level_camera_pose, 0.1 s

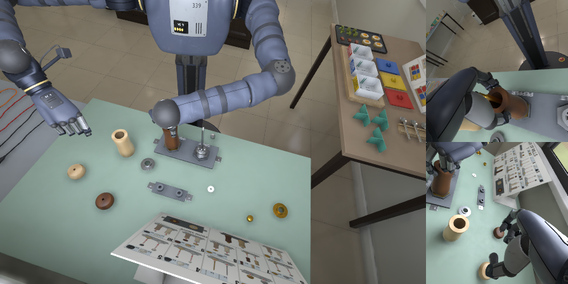R -348 519 371, 0 100 0, 77 0 -63, 29, tips 16 16 107, 16 78 107, 6 43 74, -10 40 66, -21 39 59. L -102 586 442, 0 100 1, 35 1 -94, 44, tips 19 -16 124, 23 -75 126, 6 -75 126, -10 -43 56, -22 -42 51. Base. Camera 711, 7 83 55, 100 -9 0
R413630343500600500577500437029t500500500i500500500m500500500r500500500l500500500 L475646360500600501535501406044t500500500i500500500m500500500r500500500l500500500 B500500500

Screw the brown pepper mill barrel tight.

Rt500499500i500501500 L475646360500600500528500404028t492479495i499510498m500510497l501500500
